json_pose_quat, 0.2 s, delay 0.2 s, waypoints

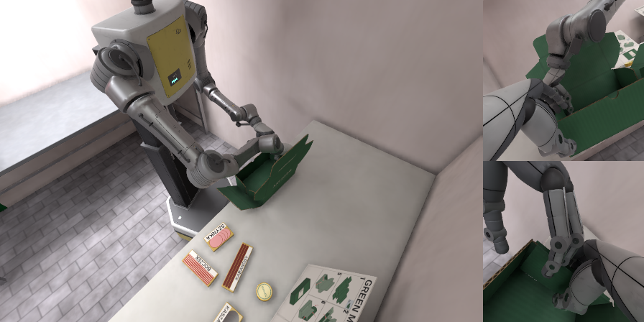R 549 85 841, 10 -4 -99, 42 91 0, 36, tips 14 24 134, 24 76 135, 6 76 135, -12 77 131. L 461 100 875, 38 -40 -83, -79 34 -52, 60, tips 12 -13 134, 25 -88 136, 7 -89 135, -10 -96 131. Base. Camera 655 -650 1723, -27 58 -77, 93 37 -5
{"right": {"position": [0.549, 0.085, 0.841], "rotation": [0.053, 0.213, 0.975, -0.011], "gripper": 0.036, "thumb": [0.014, 0.024, 0.134], "index": [0.024, 0.076, 0.135], "middle": [0.006, 0.076, 0.135], "ring": [-0.012, 0.077, 0.131]}, "left": {"position": [0.461, 0.100, 0.875], "rotation": [0.059, -0.502, 0.815, -0.282], "gripper": 0.060, "thumb": [0.012, -0.013, 0.134], "index": [0.025, -0.088, 0.136], "middle": [0.007, -0.089, 0.135], "ring": [-0.010, -0.096, 0.131]}, "base": [0.000, 0.000, 0.000]}

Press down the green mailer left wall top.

{"right": {"position": [0.551, 0.085, 0.840], "rotation": [0.051, 0.213, 0.976, -0.015], "ring": [-0.012, 0.076, 0.131]}, "left": {"position": [0.460, 0.098, 0.857], "rotation": [0.028, -0.510, 0.820, -0.260], "middle": [0.007, -0.088, 0.136], "ring": [-0.013, -0.068, 0.131]}}
